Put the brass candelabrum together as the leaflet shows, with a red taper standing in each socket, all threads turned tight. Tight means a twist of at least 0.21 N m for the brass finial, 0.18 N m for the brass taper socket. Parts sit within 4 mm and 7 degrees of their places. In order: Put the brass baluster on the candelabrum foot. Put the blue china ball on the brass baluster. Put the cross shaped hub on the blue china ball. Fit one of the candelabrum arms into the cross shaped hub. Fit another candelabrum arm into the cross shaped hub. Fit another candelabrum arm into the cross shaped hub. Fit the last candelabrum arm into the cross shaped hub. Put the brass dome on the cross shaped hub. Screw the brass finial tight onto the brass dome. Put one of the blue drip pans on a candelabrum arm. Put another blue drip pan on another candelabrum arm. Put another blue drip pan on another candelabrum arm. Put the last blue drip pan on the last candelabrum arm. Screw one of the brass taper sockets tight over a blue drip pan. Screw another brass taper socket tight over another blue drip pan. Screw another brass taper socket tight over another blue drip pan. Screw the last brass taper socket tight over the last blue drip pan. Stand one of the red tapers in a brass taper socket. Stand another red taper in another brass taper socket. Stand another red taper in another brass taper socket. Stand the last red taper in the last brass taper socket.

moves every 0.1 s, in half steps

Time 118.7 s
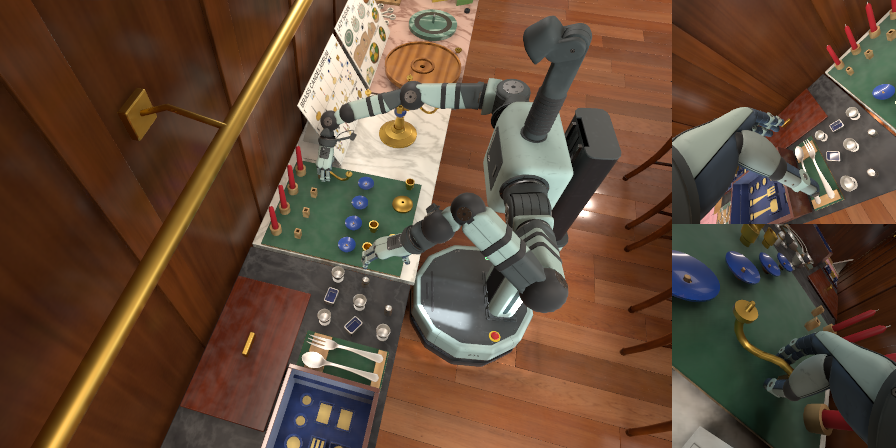C555 R480825527501600500474500403022t513522605i520556605m505557605r491534555e552751550 L522744393501600500600499491081t513510603i518411604m503411605r489410602e597711358

Rt500505500i500495500m500495500
Rt500505500i500494500m500495500
Rt500505500i500494500m500495500
Rt500505500i500494500m500495500
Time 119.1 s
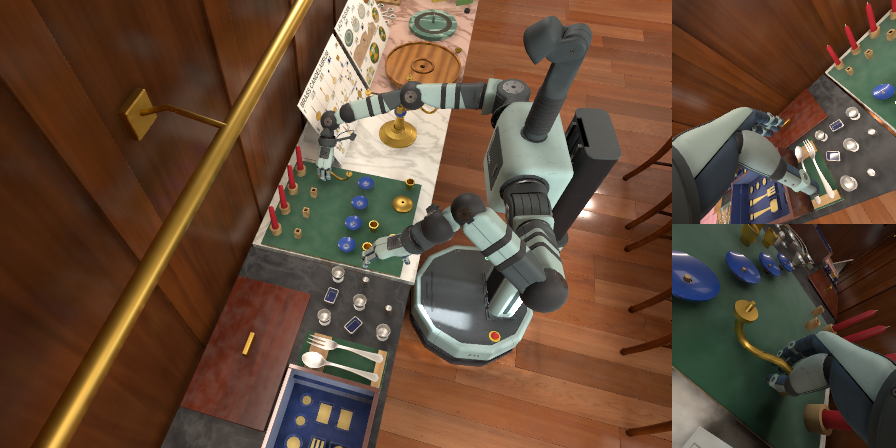C555 R480825527500600500474500403009t513528605i520549606m505551605r491534555e552751550 L522744393501600500600499491081t513510603i518411604m503411605r489410602e597711358

Rt500506500i500494500m500495500
Rt500506500i499494500m500495500
Rt500506500i499495500m500494500
Rm500496499
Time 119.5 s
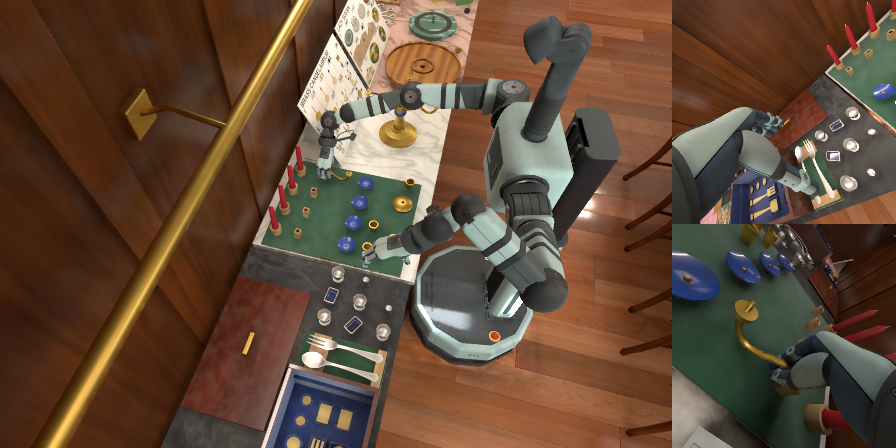C555 R480825527500600500474500403000t513534605i520544606m505544606r491534555e552751550 L522744393501600500600499491081t513510603i518411604m503411605r489410602e597711358

Rt501510496i499493497m500495497r500500499
Rt502522489i497488494m499491494r500500498
Rt504532481i495483492m499487492r500500498
Rt505533480i494484492m499488492r500500498
